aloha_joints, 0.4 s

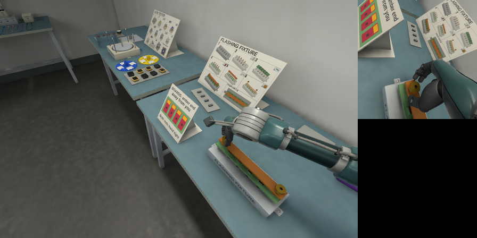R joints 82 29 -93 107 46 -69 69, 548 37 106, 0 0 -100, 96 29 0, 39, tips 15 20 124, 25 73 125, 6 75 125, -10 41 58, -22 41 53. Torso joints 675. Base. Camera 127 33 598, 63 31 -71, 44 -90 0
[1.424, 0.510, -1.619, 1.863, 0.809, -1.213, 1.206, 0.41, 0.015, 0.020, 0.124, 0.025, 0.073, 0.125, 0.006, 0.075, 0.125, -0.010, 0.041, 0.058, -0.022, 0.041, 0.053, 0.675, 0.000, 0.000, 0.000]

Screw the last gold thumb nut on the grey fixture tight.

[1.449, 0.568, -1.638, 1.826, 0.985, -0.983, 0.813, 0.40, 0.015, 0.020, 0.124, 0.024, 0.074, 0.125, 0.006, 0.074, 0.125, -0.010, 0.040, 0.064, -0.021, 0.039, 0.058, 0.674, 0.000, 0.000, 0.000]
